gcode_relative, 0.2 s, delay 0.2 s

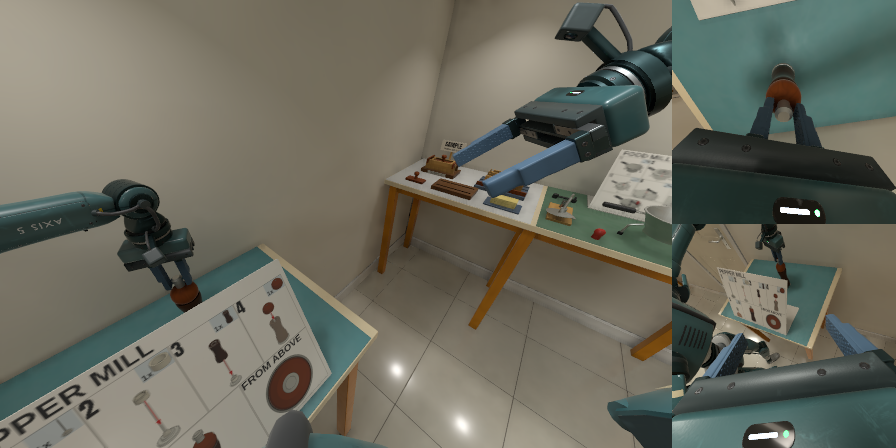R 362 -241 475, 22 76 -61, 94 -33 -7, 110. L 518 283 185, -1 1 -100, -26 97 1, 29. Base. Camera 117 -14 579, 82 -13 -56, -16 -99 0

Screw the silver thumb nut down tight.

T2 G91 G1 X0.1 Y0.3 Z0.2 A-0.1 B0.2 C22.8 S28.7
